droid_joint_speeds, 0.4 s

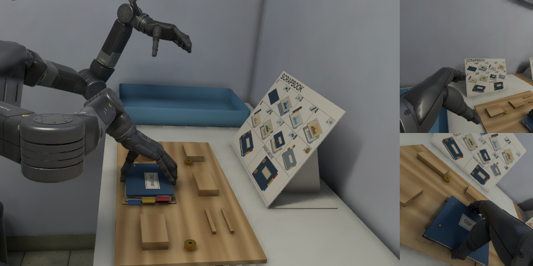R joints 104 48 -98 130 51 -81 87, 466 -141 32, 3 0 -100, 100 0 3, 96, tips 16 -16 121, 21 111 121, 4 108 125, -13 109 120, -28 102 104. L joints 65 42 3 101 76 -88 39, 547 282 292, 21 -72 -66, -96 -3 -28, 96, tips 15 12 123, 21 -106 124, 4 -106 125, -13 -107 122, -28 -104 102. Torso joints 183. Base. Camera 405 -1064 521, 18 92 -36, 98 -16 10

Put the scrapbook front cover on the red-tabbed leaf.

[-0.02, 0.00, -0.01, 0.00, -0.03, 0.01, 0.01, 0.01, 0.000, 0.000, 0.000, 0.000, 0.000, 0.000, 0.000, 0.000, 0.000, 0.000, 0.000, 0.000, 0.000, 0.000, 0.000, 0.00, 0.00, 0.00, 0.00, 0.00, 0.00, 0.00, 0.00, 0.000, 0.000, 0.000, 0.000, 0.000, 0.000, 0.000, 0.000, 0.000, 0.000, 0.000, 0.000, 0.000, 0.000, 0.000, 0.000, 0.000, 0.000, 0.000]
